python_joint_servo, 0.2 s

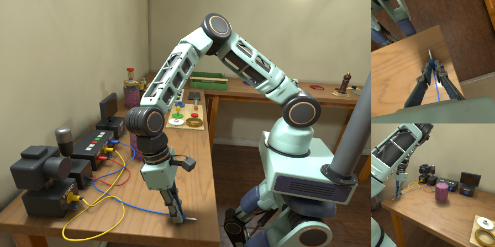R joints 3 53 55 101 -34 63 -119, 355 287 23, -30 -2 -95, -6 100 0, 12. Torso joints 376. Base. Camera 278 697 489, 15 -89 -42, -98 -19 6
arm.servo_j([0.060, 0.932, 0.966, 1.766, -0.599, 1.098, -2.071])
arm.gripper.move(0.012)
torso.move(0.376)
base.move(0.000, 0.000, 0.000)

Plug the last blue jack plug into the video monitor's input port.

arm.servo_j([0.072, 0.920, 0.972, 1.773, -0.589, 1.099, -2.066])
arm.gripper.move(0.000)
